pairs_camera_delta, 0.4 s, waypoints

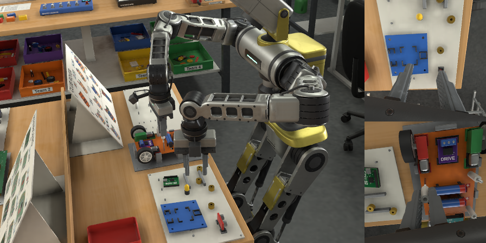R -65 31 1542, 5 85 52, -35 -48 81, 12. L 39 136 1296, 5 85 53, 100 -3 -4, 38. Base. Camera 948, -5 -85 -53

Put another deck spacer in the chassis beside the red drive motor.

R: position x=+0 y=+2 z=+2 grip=-12 | L: position x=+0 y=+0 z=+0 | base forward=+0 left=+0 turn_left=+0.0
